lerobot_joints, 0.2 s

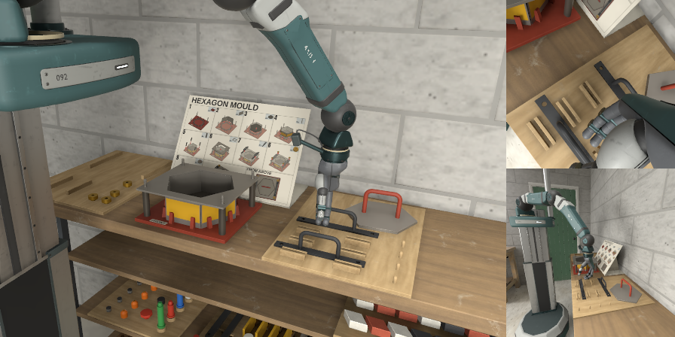R joints -46 85 57 38 -51, 455 392 102, 8 -60 -80, -10 79 -60, 34, tips 15 22 124, 21 71 125, 4 71 126. Torso joints 965. Base. Camera 621 -507 553, -33 88 -35, 93 36 3
{"j1.pos": -46.5, "j2.pos": 84.6, "j3.pos": 57.2, "j4.pos": 38.3, "j5.pos": -50.8, "grip.pos": 36, "thumb_x.pos": 15.2, "thumb_y.pos": 22.0, "thumb_z.pos": 124.1, "index_x.pos": 20.9, "index_y.pos": 71.3, "index_z.pos": 125.4, "middle_x.pos": 4.2, "middle_y.pos": 71.1, "middle_z.pos": 125.5, "t1.pos": 964.6, "forward.pos": 0.0, "left.pos": 0.0, "turn_left.pos": 0.0}

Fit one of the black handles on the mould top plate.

{"j1.pos": -46.2, "j2.pos": 87.5, "j3.pos": 54.7, "j4.pos": 37.9, "j5.pos": -51.1, "grip.pos": 36, "thumb_x.pos": 15.4, "thumb_y.pos": 21.8, "thumb_z.pos": 124.1, "index_x.pos": 20.9, "index_y.pos": 71.4, "index_z.pos": 125.5, "middle_x.pos": 4.2, "middle_y.pos": 71.2, "middle_z.pos": 125.3, "t1.pos": 964.5, "forward.pos": -0.1, "left.pos": 0.0, "turn_left.pos": 0.0}
